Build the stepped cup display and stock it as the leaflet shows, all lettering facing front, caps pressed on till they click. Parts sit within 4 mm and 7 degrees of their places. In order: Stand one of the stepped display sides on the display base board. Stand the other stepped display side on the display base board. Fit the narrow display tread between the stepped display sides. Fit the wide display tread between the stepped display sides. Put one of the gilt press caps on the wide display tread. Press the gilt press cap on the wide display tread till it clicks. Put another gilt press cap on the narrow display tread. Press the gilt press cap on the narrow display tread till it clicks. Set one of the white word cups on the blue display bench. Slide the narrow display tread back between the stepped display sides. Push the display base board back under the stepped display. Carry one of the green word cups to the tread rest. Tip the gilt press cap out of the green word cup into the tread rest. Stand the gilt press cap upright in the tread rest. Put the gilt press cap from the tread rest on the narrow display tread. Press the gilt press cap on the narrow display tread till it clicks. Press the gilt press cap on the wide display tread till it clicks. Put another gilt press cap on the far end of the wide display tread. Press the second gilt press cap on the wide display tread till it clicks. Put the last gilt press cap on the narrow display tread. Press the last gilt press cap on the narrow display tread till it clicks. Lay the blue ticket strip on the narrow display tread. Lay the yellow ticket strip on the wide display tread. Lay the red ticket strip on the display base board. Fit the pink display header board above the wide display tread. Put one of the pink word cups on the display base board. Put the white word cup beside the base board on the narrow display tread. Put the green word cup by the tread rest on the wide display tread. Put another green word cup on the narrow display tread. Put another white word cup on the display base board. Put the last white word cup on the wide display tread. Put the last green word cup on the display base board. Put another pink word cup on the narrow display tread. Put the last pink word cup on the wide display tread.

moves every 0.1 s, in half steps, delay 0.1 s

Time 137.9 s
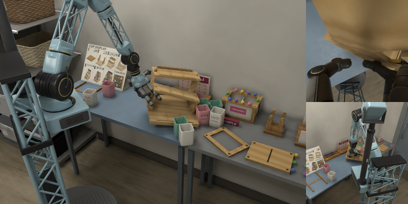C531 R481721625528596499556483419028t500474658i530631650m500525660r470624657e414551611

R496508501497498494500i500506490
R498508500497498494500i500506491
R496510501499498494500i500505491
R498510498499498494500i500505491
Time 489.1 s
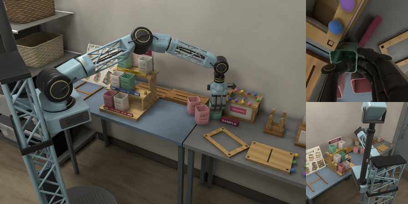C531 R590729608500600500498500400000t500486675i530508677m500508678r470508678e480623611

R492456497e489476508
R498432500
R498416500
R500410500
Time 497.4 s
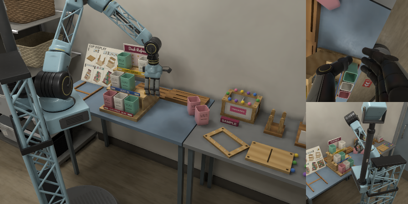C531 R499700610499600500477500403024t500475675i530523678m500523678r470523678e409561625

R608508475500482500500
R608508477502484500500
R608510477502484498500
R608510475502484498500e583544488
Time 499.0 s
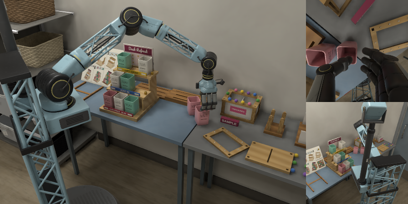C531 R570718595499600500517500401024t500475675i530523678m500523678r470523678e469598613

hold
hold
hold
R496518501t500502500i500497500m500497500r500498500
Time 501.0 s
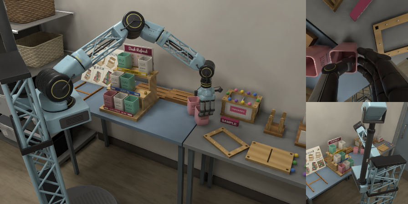C531 R569729595500600499517499401000t500487675i530508678m500508678r470509677e471603614

R484434504502508500500
R465416509502512500500e455444512
R440414516502516500500
R418424519502518502500
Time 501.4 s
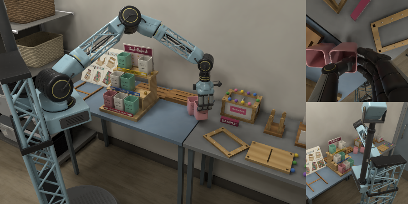C531 R566718596500600500511500401000t500487675i530508678m500508678r470509677e465595615

R404440521500518502500
R398452524500518502500
R393462529500516502500
R393468529502516502500e410444521
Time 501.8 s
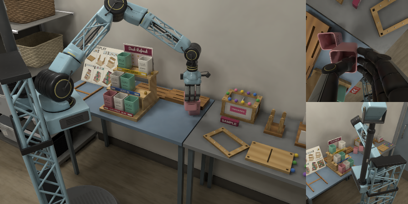C531 R544704601501600501497501400000t500487675i530508678m500508678r470509677e443576621

R393470531502518502500
R392470535500518502500
R392470539500518502500
R395470541502518502500
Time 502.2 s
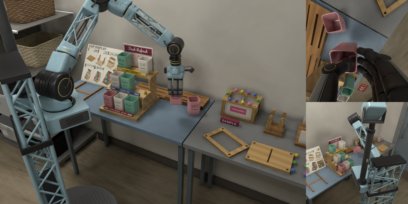C531 R524699607501600503486503401000t500487675i530508678m500508678r470509677e428567623

R399470546502516502500e402462506
R400470550500516502500e400468506
R403472554500516500500e401470500
R407472555502516500500e406470491
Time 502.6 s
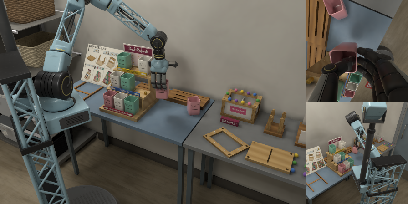C531 R503693616501600504474504404000t500487675i530508678m500508678r470509677e407559624

R409472557502518502500e419458467
R408472561502518502500e437444438
R408474561502516500500e449440424
R410478561502516500500e460446427
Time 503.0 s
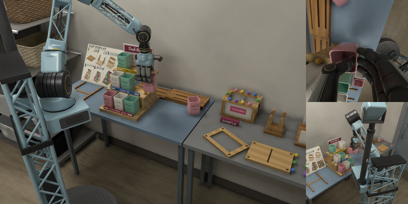C531 R483687628502600504461505408000t500487675i530508678m500508678r470509677e389550617

R424492551502514500500e469468454
R447506538502510500500e476490485
R472518520e489506506
R489526508500502502500e504510514
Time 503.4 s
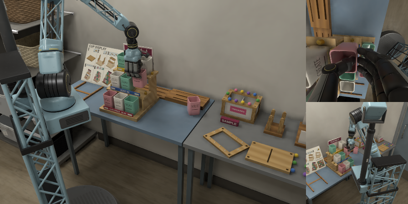C531 R468686639503600505453506412000t500487676i530508678m500508678r470509677e381543607

R500524498e512510512
R502516498
R500508498
R500504500
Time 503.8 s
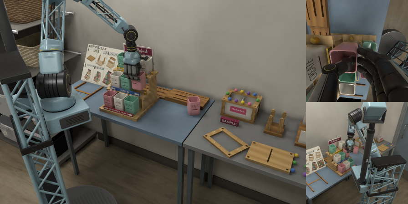C531 R466690640502600504452505413000t500487676i530508678m500508678r470509677e382545610

R502500500502500500500
hold
hold
hold
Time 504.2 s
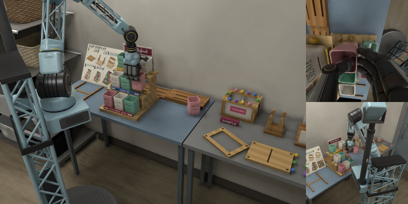C531 R466691640502600505452505413000t500487676i530508678m500508678r470509677e383545610

R501508504496500503500
R503520506493500505500
R503528506493500505500
R500528502
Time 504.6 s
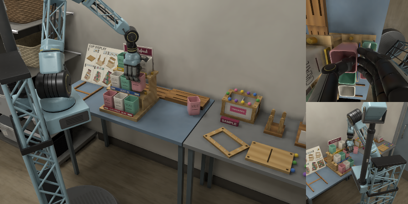C531 R467694641500600501452501412000t500487676i530508678m500508678r470509677e384549616

R500520498
R500514498
R500508498
R498506498
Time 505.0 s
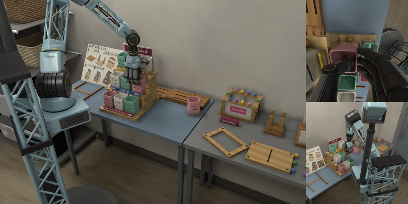C531 R467698641499600500452500412000t500487676i530508678m500508678r470509677e386550618

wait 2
Rt500519491i500490496m500489495r500491496
Rt500506498i500497499m500496499r500497499
R500500500t500499500i500501500m500501500r500501500
hold
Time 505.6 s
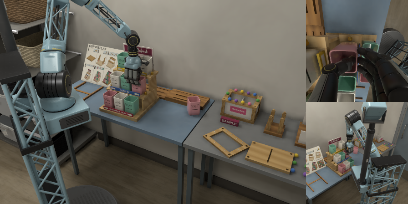C531 R466699640499600501452500413000t500485676i530509678m500509679r470510678e386550618

Ri500501500m500501500r500501500
Rt500500499
Rt500497500i500503500m500503500r500503500
Rt500493500i500509500m500509500r500508500
Rt500488499i500513499m500513499r500511500
Rt500491500i500511500
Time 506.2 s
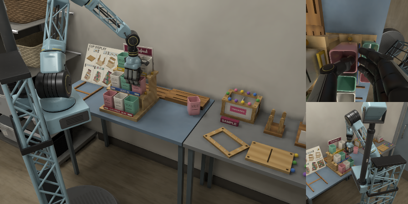C531 R466699640500600501452500412011t500481676i530514678m500515678r470515678e386550618

Rt500496500m500506500
R500498498
R500480498
R500458500
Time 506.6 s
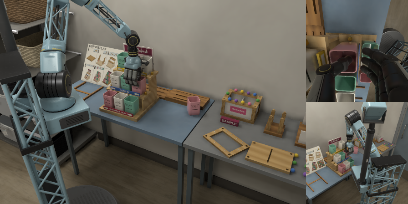C531 R466697640500600501452500412025t500475676i530523678m500523678r470522678e385550617

R504446499500498500500
R513450494498496500500
R542466482498490500500
R573480470500486500500
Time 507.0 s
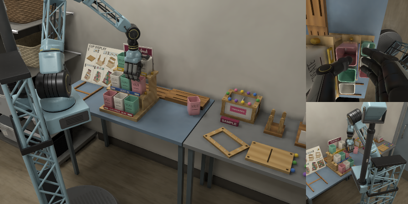C531 R468688639500600500454500411025t500475676i530523678m500523678r470523678e383546612

R593498461500484500500
R601514456500482500500
R603524457500482500500
R606526461500482500500
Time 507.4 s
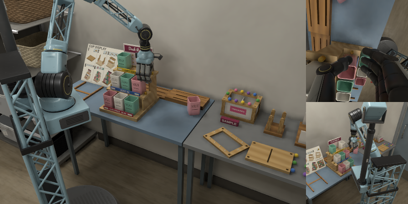C531 R488689631499600500465500406025t500475676i530523678m500523678r470523678e396548613

R604526465500482500500e586540522
R605526471500482498500
R608528479500482498500
R609528483502482500500
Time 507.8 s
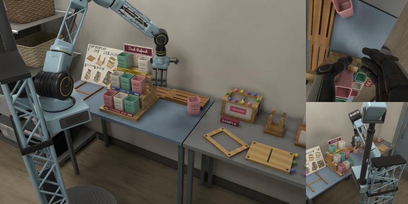C531 R510694625499600500478499402025t500475676i530523678m500523678r470523678e415556618

R609526487502482500500
R610524491502482498500
R608526495502482498500
R609528497502482498500
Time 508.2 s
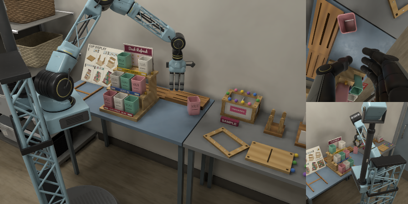C531 R533700623499600500491500400025t500475676i530523678m500523678r470523678e434567619

R607536499502482498500
R601544500502482498500
R579552501502484498500
R553556501502486498500
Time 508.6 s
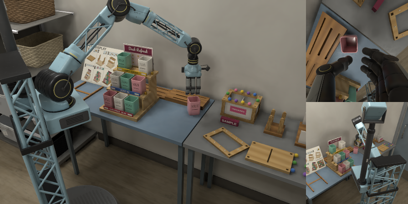C531 R557709622499600499506500400025t500475676i530523678m500523678r470523678e456585617

R526550500
R508540501
R500528500e501514510
R498516502
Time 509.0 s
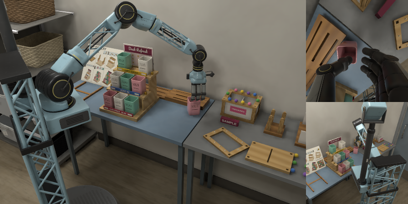C531 R560718622499600500509500400025t500475676i530523678m500523678r470523678e461591617

R498508502
hold
hold
R498500500500498500500
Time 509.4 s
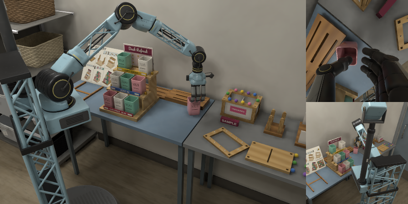C531 R560719622500600500509500400025t500475676i530523678m500523678r470523678e461592618

hold
hold
R498518498i500499500m500499500
R495538497t500504500i500495500m500495500r500496500
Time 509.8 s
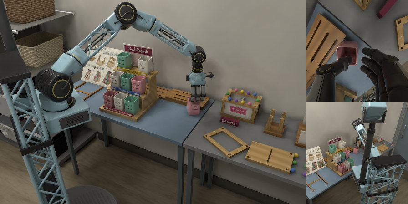C531 R560719622500600500510500401025t500475676i530523678m500523678r470523678e461592618

R495546497
R498536500500498498500t500504500i500495500m500495500
R498524500t500504500i500494500m500495500r500496500
R498514500t500504500i500495500m500495500r500496500
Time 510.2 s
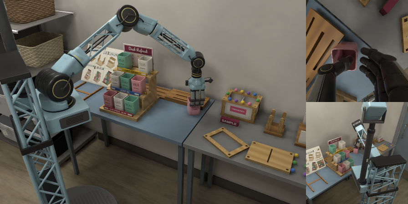C531 R559728622500600500511500401015t500479676i530517678m500517678r470518678e463596619

Rt500504500i500494500m500495500r500496500
R500500500t500504500i500494500m500495500r500496500
Rt500504501i500494500m500495500r500496501
Rt500504501i500495500m500495500r500496501
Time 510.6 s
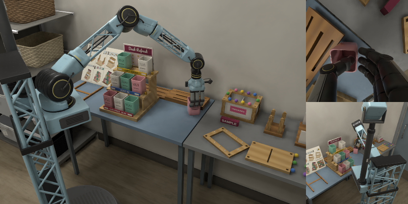C531 R559729622500600500511500401006t500483676i530511678m500512678r470514678e463596619

Rt500505500i500499500m500495500r500495500
Rt500500499r500494499
Rt500510496i500493497m500495498r500495498
Rt500519491i500488495m500490495r500492496
Rt500526486i500484493m500487493r500489494
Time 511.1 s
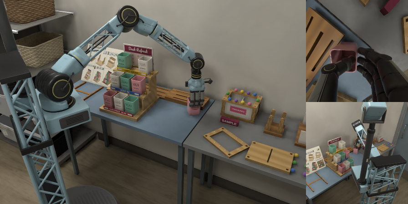C531 R559729622500600500511500401001t500485676i530509679m500509679r470509678e463596619

R500496500t500525487
R500482500t500525487m500487494r500489495
R500464500
R500452500
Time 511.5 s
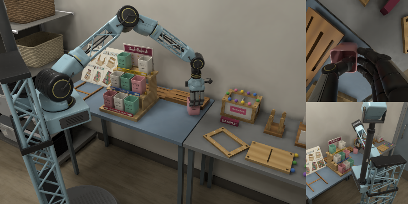C531 R559728622500600500511500401000t500486676i530508678m500508678r470509677e462596619

R498444498500502500500
R488432498502506502500
R471420496502510502500
R451414493502512500500
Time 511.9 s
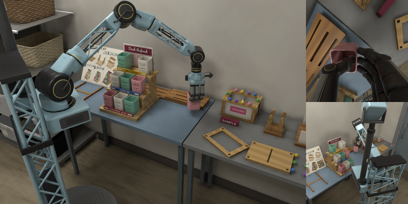C531 R558717622500600500509500400000t500487676i530508678m500508678r470509677e459589618

R432416491500512500500
R416424490500514502500e421424499
R410432488500514502500
R404440489502514502500
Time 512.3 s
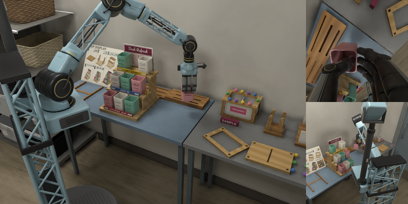C531 R542698620501600501498501400000t500487676i530508678m500508678r470509677e440569616

R399446488502514502500
R397450486500514502500
R396454490500512500500
R395454497500512502500
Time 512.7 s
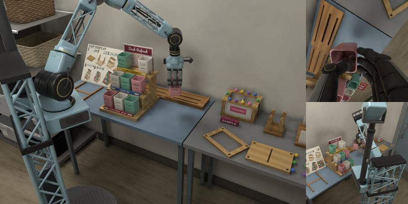C531 R524689617501600502489503401000t500487676i530508678m500508678r470509677e427557612

R397452500500514502500
R400450506500514502500
R403452514500512502500
R408452521500512502500
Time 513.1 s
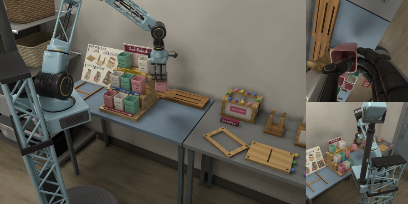C531 R503679617501600503480503402000t500487676i530508678m500508678r470509677e408544604

R417454526500512500500
R422456531500512500500
R426458536500510502500e444472447
R429456542500510502500e452476448
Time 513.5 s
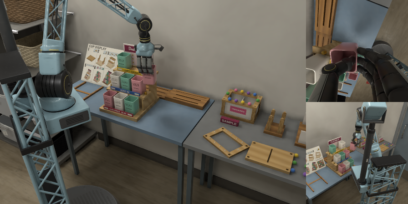C531 R484670622502600504471504404000t500487676i530508678m500508678r470509677e391536594

R432454548502512500500
R431454554502512500500
R430456560502512502500
R430456566502512502500
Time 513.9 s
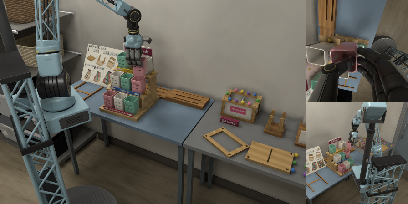C531 R470661632502600504464505407000t500487676i530508678m500508678r470509677e381531583

R429460568502512500500
R425468571502512500500
R438488559502510500500
R457514538502508502500
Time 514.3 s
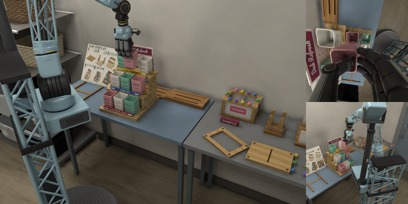C531 R455653646503600505455505411000t500486676i530508678m500508678r470509677e375530577

R480528519
R495532507
R500526500m500486494
R500518498
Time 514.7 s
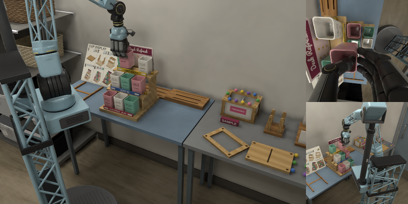C531 R449659651502600505452505412000t500486676i530508678m500508678r470509677e372531583

R500508498
R500506500
hold
hold
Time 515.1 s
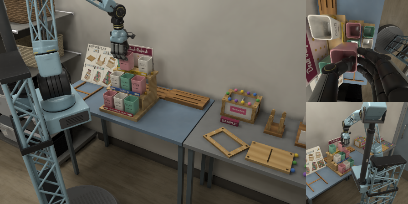C531 R449661651502600505452506412000t500486676i530508678m500508678r470509677e372532584

hold
R513500520
R524502545
R535504566
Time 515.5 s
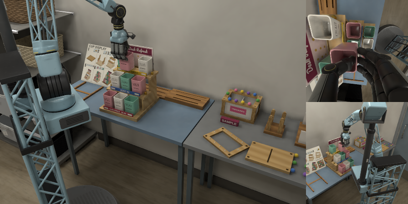C531 R449661652502600505452506412000t500486676i530508678m500508678r470509677e372533586

R538504569
R534502558
R526504545
R516508530
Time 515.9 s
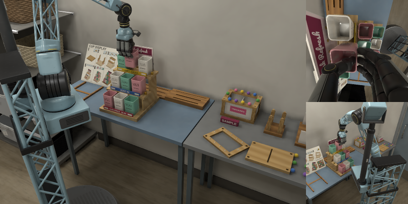C531 R457662667502600504452505412000t500486676i530508678m500508678r470509677e374541604

R508512515
R503514506
R502514500
R502510500
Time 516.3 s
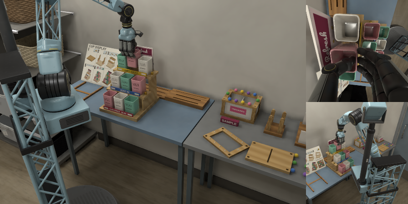C531 R459665670502600505452505412000t500486676i530508678m500508678r470509677e375543607

R500504500
hold
hold
hold
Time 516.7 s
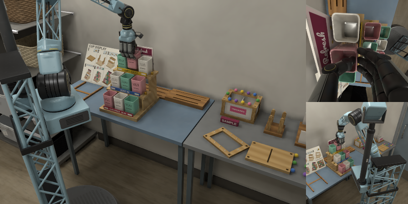C531 R459667670502600505452506412000t500486676i530508678m500508678r470509677e375543607

hold
R503504504496502501500
R505512505494504503500
R505520505494502503500m500485493r500490496
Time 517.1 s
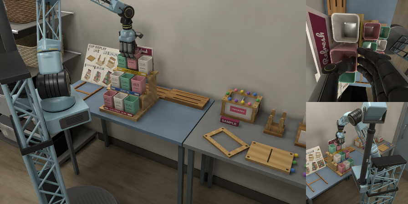C531 R460668671502600503451503413000t500486676i530508678m500508678r470509677e375545610

R502524500496500503500
R499520496e499512518
R500514498e496508513
R498510500e499504504
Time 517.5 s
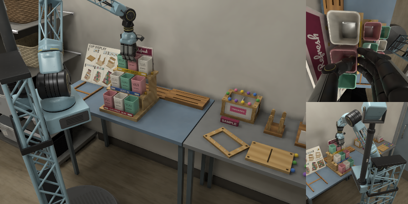C531 R460672671500600501451501413000t500486676i530507678m500508678r470509677e376547614

R500506498
R499502496
R500500498
hold
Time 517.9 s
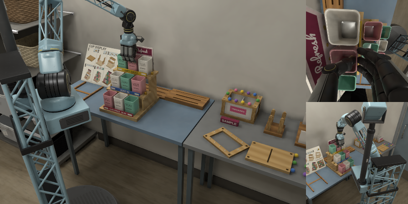C531 R460673671500600501451501413000t500487676i530507678m500508678r470509677e376548615

hold
R500502500
R500504500
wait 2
Rt500513495i500493497m500492497r500495498
R500500500t500499500i500499500m500499500r500499500
Ri500501500m500501500r500501500
hold
Rt500500499i500501500m500501500r500501500
Ri500501500m500501500r500501500
Rt500495500i500505500m500505500r500505500
Rt500491500i500512499m500512499r500510500
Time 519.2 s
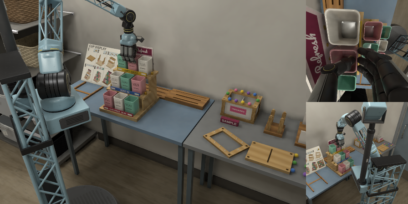C531 R460673671501600501451501413003t500484676i530510679m500510678r470511678e376548614

Rt500488500i500513500m500512500r500511500
Rt500493500
Rt500497500
Ri500502500
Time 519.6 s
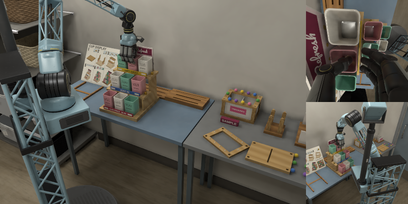C531 R460673671501600501451501413025t500474676i530522678m500522678r470522678e376548615

R500498498t500497500i500504500m500504500r500504500
R500496498t500493500i500507500m500508500r500508500
R500476500t500490500i500510500m500511500r500511500
R500452500t500489500i500511500m500511500r500511500
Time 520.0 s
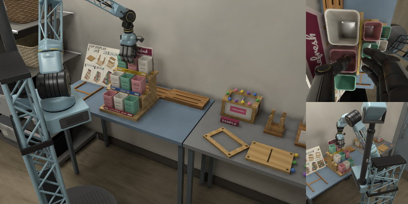C531 R460673671501600501451501413034t500470676i530527678m500528678r470528678e376547614

R500442498
R502444498500502500500
R514446484500504500500t500498500
R529444464498506500500
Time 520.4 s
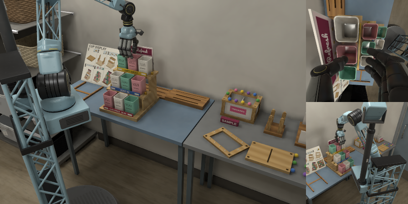C531 R460661671501600502450502413051t500461676i530537678m500536678r470536678e374544609

R550460437498508500500
R563486418500508500500
R570510409500508500500
R570520407500508500500
